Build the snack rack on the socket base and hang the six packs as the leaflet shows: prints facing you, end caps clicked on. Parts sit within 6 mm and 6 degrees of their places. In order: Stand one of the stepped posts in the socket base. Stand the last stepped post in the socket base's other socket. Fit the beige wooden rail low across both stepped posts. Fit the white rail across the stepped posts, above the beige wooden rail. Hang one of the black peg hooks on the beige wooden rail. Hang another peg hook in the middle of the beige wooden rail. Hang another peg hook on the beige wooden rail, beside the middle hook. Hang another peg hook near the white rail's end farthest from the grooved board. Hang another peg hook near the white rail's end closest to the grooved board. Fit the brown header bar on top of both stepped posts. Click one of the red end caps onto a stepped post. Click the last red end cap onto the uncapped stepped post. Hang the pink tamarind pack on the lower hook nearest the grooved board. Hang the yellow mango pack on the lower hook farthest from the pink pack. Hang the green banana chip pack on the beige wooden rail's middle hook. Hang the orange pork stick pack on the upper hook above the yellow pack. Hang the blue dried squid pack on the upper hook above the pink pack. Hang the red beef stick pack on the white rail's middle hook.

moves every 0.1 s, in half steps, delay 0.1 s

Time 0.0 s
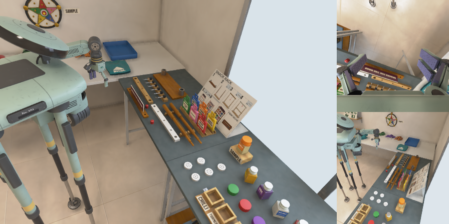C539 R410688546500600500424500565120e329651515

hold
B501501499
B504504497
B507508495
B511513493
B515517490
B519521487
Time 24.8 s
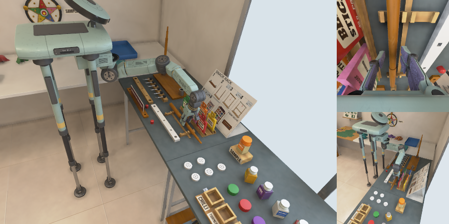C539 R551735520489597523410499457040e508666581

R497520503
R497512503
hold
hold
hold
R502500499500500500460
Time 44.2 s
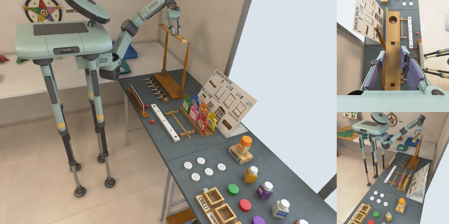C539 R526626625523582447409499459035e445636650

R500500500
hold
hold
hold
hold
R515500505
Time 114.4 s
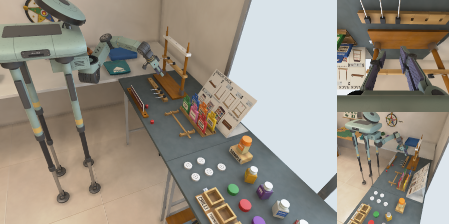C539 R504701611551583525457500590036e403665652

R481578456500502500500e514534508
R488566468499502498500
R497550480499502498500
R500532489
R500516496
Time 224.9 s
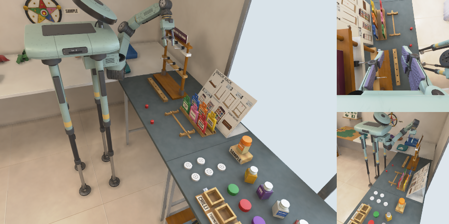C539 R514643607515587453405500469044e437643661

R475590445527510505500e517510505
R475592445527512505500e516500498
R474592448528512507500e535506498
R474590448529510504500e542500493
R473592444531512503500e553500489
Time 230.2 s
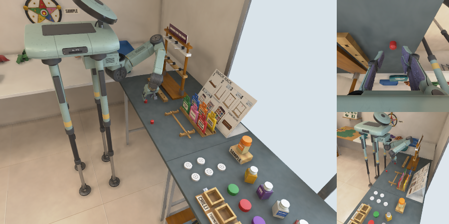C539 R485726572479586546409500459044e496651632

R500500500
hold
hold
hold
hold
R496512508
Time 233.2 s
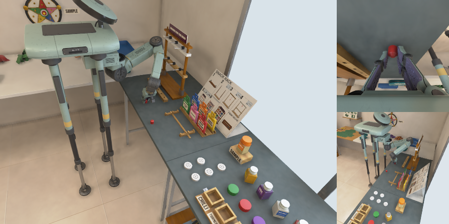C539 R481738580479586546409500458023e494656637

R503436503497480491500
R507428506494472489500e444476540
R510426509493468488500e448504549
R512432515494466485500e447506547
R513440519494464485500
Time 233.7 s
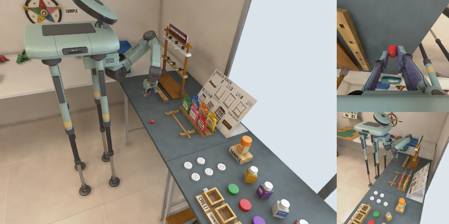C539 R482721581480590537419506442023e482650646

R513446519495464487500
R513452519495464487500
R514456520495464487500
R515460522494464489500
R513464523494464489500
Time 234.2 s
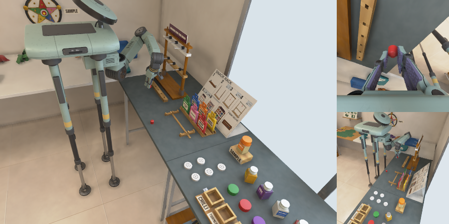C539 R486708585481594527440511420023e466647655

R511466524494462489500
R511468524494464489500
R512468526495464491500
R510470526495464491500
R508472527495464491500
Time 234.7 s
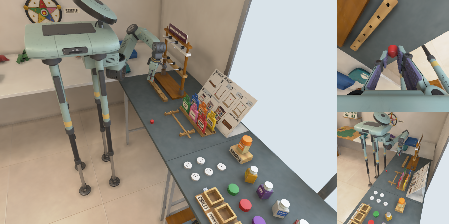C539 R489698591484598515471510405023e451645660

R508474527495464491500
R508474527495464493500
R506474528495462493500
R504474528495462493500
R504474528495462493500
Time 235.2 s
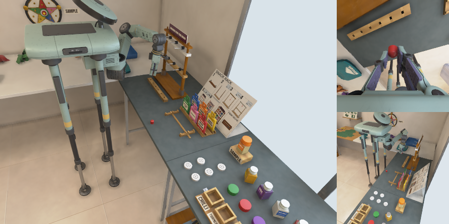C539 R491691598488599505505505400023e438645662

R504474528495464493500
R505476530493462494500
R503476531494462496500
R503476531494462496500
R501476532496464495500e463502499
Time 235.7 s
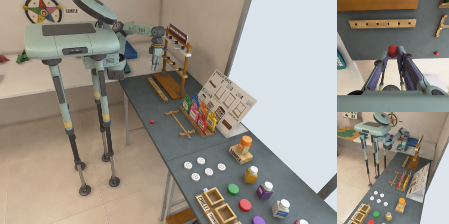C539 R492683607494600495543498410023e425644662

R501474532494462496500e478522510
R502474533494462496500e483524511
R502476533495462498500e475510503
R499476532495464498500e467494493
R500474534495462498500e470498494
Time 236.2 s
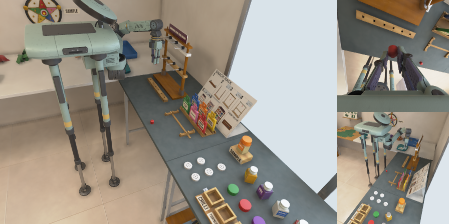C539 R493677615500599489569492428023e418647663

R501474536495462498500e484516504
R501474536495464498500e486514503
R501472536495464498500e477500496
R498472535495462498500e478496493
R499472537495462498500e482500496
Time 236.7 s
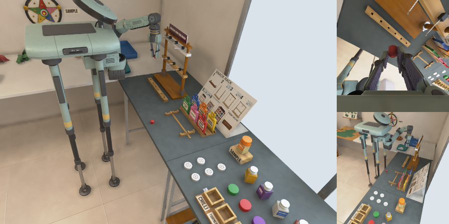C539 R493670624507599485589487456023e411648662

R501472538493462498500e487502499
R501470538493462498500e488500496
R499468539495464498500e490500497
R500466540495464498500e492498496
R503466542493462498500e495496498
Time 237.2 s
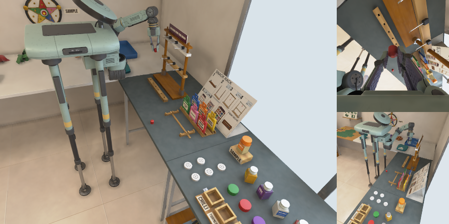C539 R493661635515597483598483494023e407648662

R503466544493462498500e499498498
R503464544495462498500e502498499
R503464544495462498500e507500502
R506462545493462498500e514498503
R509460548492462496500e513496501
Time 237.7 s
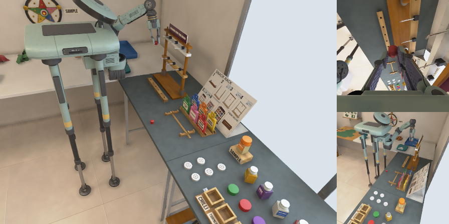C539 R493652647523596484594482529023e407648661

R511458547492462496500e515492501
R511456547492462496500e522492501
R514456550492464496500e526492501
R519456551492464495500e530488500
R523454551492464495500e533484498
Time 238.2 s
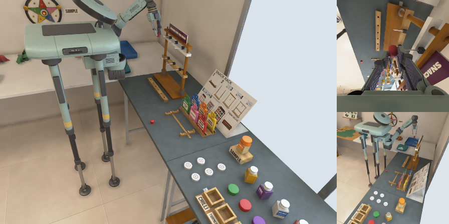C539 R496640660531594485578484561023e413646662

R525454550492464495500e537482497
R532454552490464495500e542478493
R537456553487464494500e545474488
R542462549487464494500e544472486
R546468545486464492500
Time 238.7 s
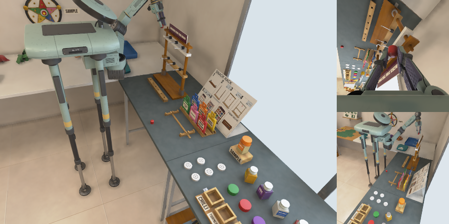C539 R503628674540591487553489584023e424641660

R546484536487468494500
R536502529487474494500
R524514519490480495500
R512520508492486496500
hold
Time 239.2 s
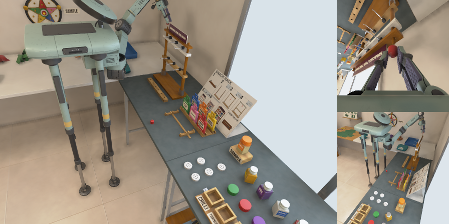C539 R513625683547587487529498596023e432638659

hold
hold
hold
R500502500
hold
hold
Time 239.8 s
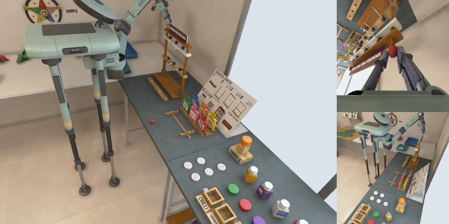C539 R514627683548587487526500597023e430639660

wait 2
R500504500498500501500
R501508502
R501508502
R500508500499500498500
R500508500
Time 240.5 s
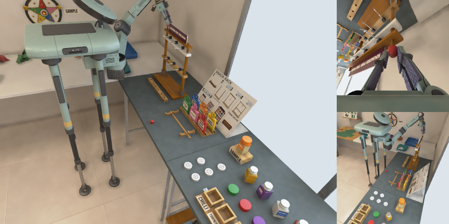C539 R514628683548587487526500597023e430640660

R500510500
R500512500
R500512500
R500510500
R500508500
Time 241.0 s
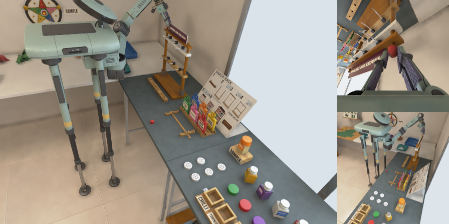C539 R514631683549586486526500597023e428642662

R500508500
R500506500
R500506500
R500508500
R500510500
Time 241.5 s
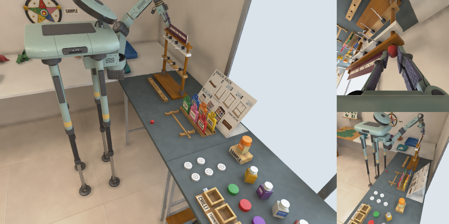C539 R514632683549586487526500596023e427643662

R501512502
R501502502500500500500
hold
hold
hold
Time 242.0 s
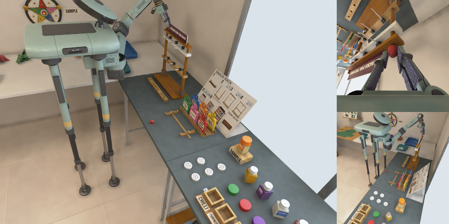C539 R514632683549586487526500597023e427644662

hold
hold
R501498502499500503500
R501496502
hold
hold
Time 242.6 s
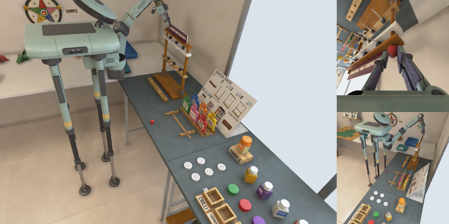C539 R514632683548587486526501596023e428643662

R499496498
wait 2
R503498501
R505500502
R510500505498500501500
R512500504499498503500
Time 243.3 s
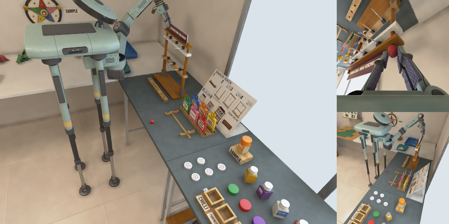C539 R515632683548587486526501596023e428643662

R510500505499498503500
R506500504
R498500501
R492500495501500497500
R486500492502500495500
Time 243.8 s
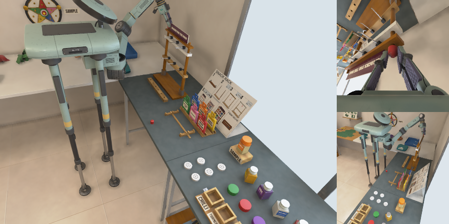C539 R517632684547587486526502597023e431642661

R487500494
R490500497
R495500498500502500510
R497500499500500500509
R498500501500500500500
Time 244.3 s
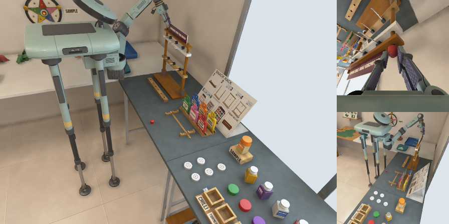C539 R514632683549586487526500597023e427643662

hold
hold
hold
R494486502
R486472503
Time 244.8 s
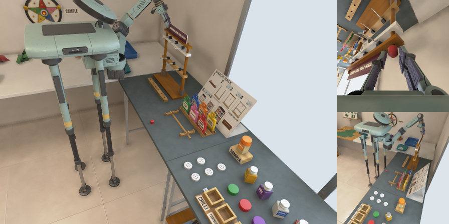C539 R514632683549586487526500597032e426643662

R480464503
R475464503500498496512
R466472494501494491500e469506503
R453482483500492489500e448526511
R441496473e447530511
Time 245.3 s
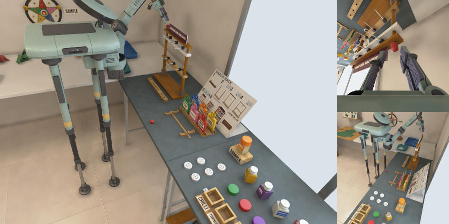C539 R508624683552585488524499597038e424640660

R436506471499502503500e455522506
R449508476499506509500
R468506484499508509500
R486504490498506507500
hold
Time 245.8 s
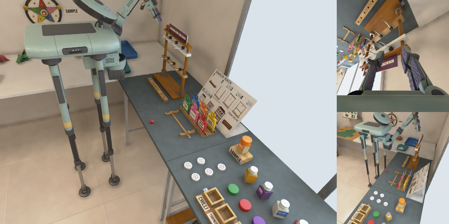C539 R494625677550585487525499597044e414645661

hold
hold
R500500500 B498495500
B495486500
B491476501
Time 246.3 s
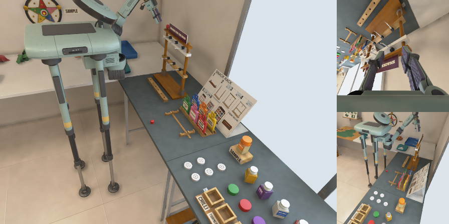C539 R494625676549586486526501597044e415644661

B488469501
B487466501
B487466501
B489469501
B491475501
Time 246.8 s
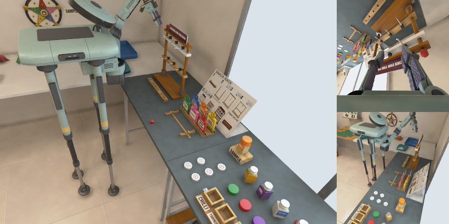C539 R495625658550586487525500597044e416644644

B494484500
hold
hold
hold
R499502498503506501500 B500499500
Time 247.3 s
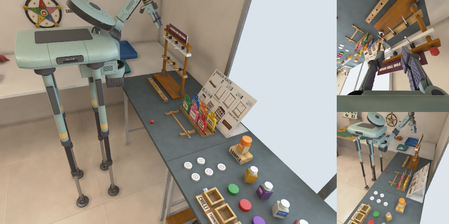C539 R495625652550586487525500597044e416644636

R502502493507512502500
R503508486511518502500
R503516480513522501500e494502500
R503524469516528503500e490508502
R506528457518532504500e487506500
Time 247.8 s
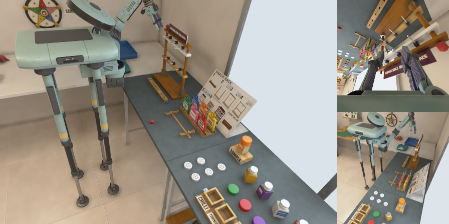C539 R496627648546588488539492592044e416645636

R509534450518534504500e483506500
R508538448517534505500e480504499
R507538444516534503500e482504498
R506540442516534503500
R506540440514536503500
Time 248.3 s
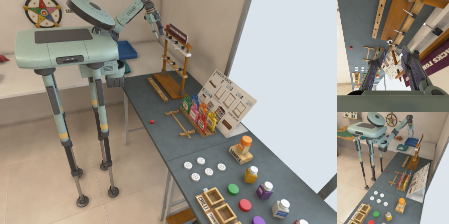C539 R498637634540591489566480573044e412646636

R506540440515536505500e497506503
R506540440515536505500e490496495
R506538440514534503500e496500500
R506540440514536503500
R506538440512536504500
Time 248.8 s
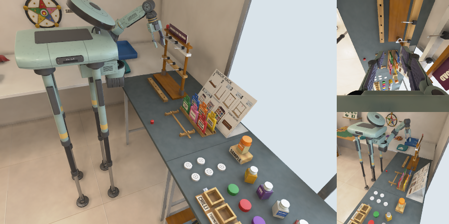C539 R500648618533594491586474545044e411648636

R503540439512536504500
R502538442511534502500
R503536444511536502500
R503536444512536504500
R502536442512536504500
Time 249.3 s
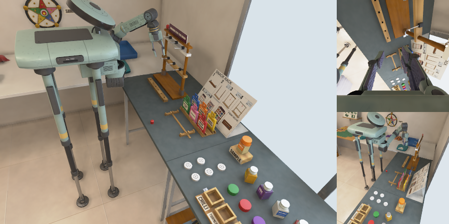C539 R500658602528596492596473511044e416651639

R501534444510536505500
R499534447510536503500e540512509
R499534447510536503500
R499532447510536503500
R498532449510536503500
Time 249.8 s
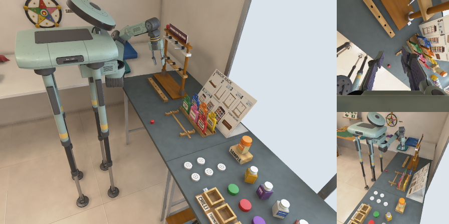C539 R500667588522597494594477476044e425653641

R498532449510538503500
R498530449510538503500
R499530451510536503500
R497530452510536503500
R497528452510538503500
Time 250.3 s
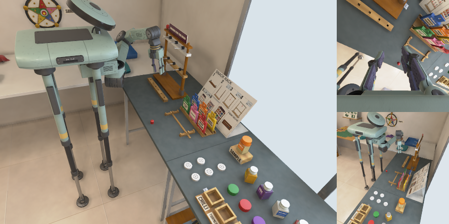C539 R500676574518598497581483444044e436652641

R496528455508538504500e555506494
R497528456508536504500
R497526456510536503500
R495526457510538503500
R495524459507536502500
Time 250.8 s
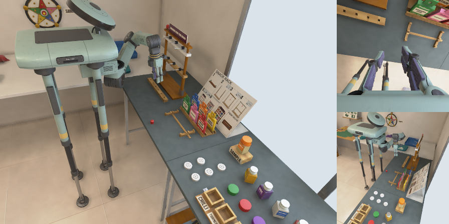C539 R499683562515599500557492418044e450652639

R496526461507536502500
R495524459510536503500
R494524462510536503500
R492524462508538504500e552504481
R493522464507538502500e552506479
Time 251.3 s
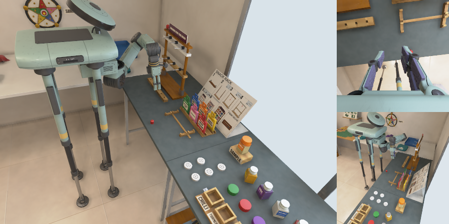C539 R498690552513599504527500404044e463651634

R494520468507534502500e547502476
R497512480504522500500
R500504494
hold
hold
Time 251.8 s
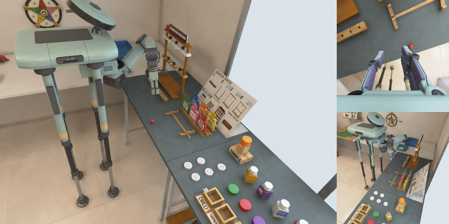C539 R497693546513599505506505400044e472651630

R497508486505514502500
R494518472508530504500
R494522466510538503500
R494520468510538503500
R493520470510536503500
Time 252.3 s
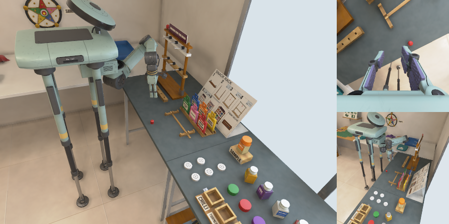C539 R496697541512599508485510402044e479651625

R493520470510536503500
R494520472509536501500
R494518472510536503500e542506463
R494518472510536503500
R495520474510536503500
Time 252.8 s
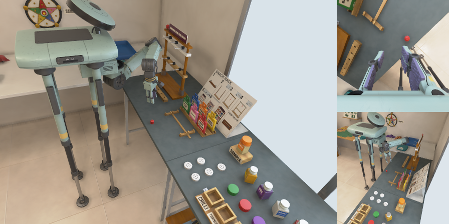C539 R494701534513598513457518412044e490650616

R494518477510536503500
R494518477510538505500
R495518476510536505500
R494518479512536504500
R495516481512536504500
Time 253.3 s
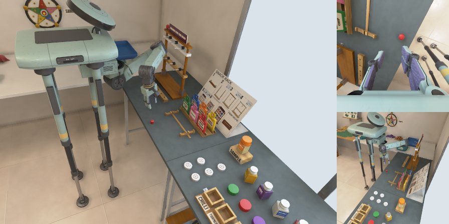C539 R492707527515597518427524436044e499651605

R495518481512536504500
R496518482512534504500e528512460
R496518482512534504500
R496518482513536506500
R496516484513536506500
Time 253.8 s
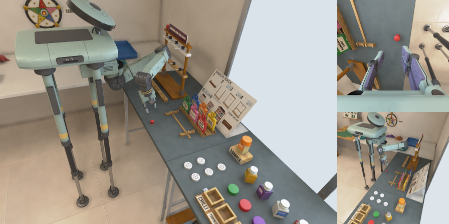C539 R491712522519595524410526466044e506653594

R497518486513536506500
R498518488513534506500
R496518489515534507500
R498518488515534507500
R498518490515534507500e513504467
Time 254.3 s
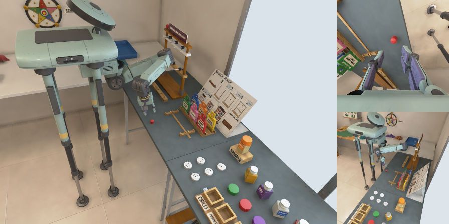C539 R490716519522593530403523497044e511655584

R499518492514534508500e500480472
R500520494515534507500e501480474
R500520496515534507500e505498473
R503520497516532509500
R504520499516532509500
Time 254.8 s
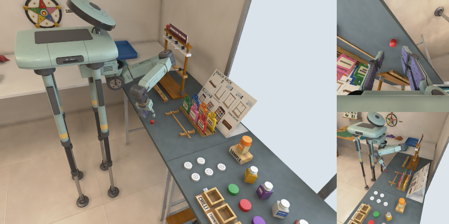C539 R490721517526590536406515531044e513653575

R505520502514530510500
R503518503514526508500
R504514505511518507500e502500489
R503510503508514504500e500492494
R503506501503508503500e497490499
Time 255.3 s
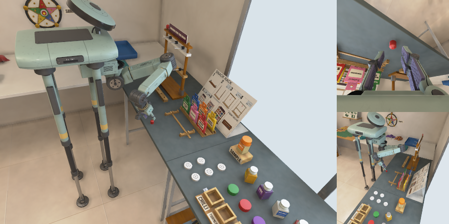C539 R492727517528587541417501555044e515656571

hold
R500500500
hold
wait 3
R503512507
R507526512
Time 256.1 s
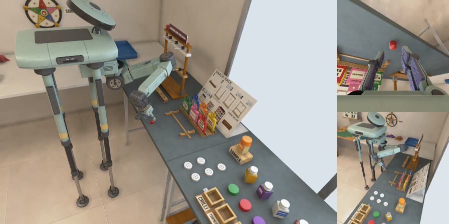C539 R492727517529587541418500557044e515655571

R510534515
R510532515
R509530514
R509526512
R508522510
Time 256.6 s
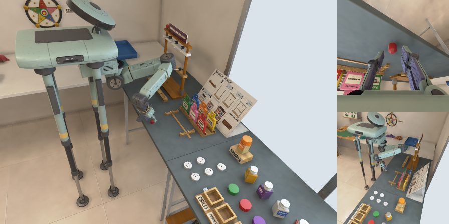C539 R494735521528587541418500557044e515659574

R505516509
R502510506
hold
hold
hold
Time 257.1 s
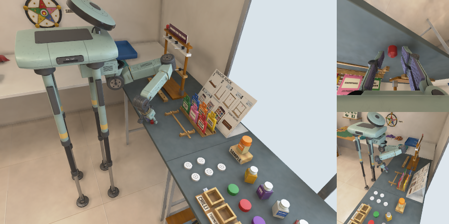C539 R495739523529587541418500557044e516661576

R500500500500500500460
R500500500500500500460
R500500500500500500460
R500500500500500500463
hold
hold
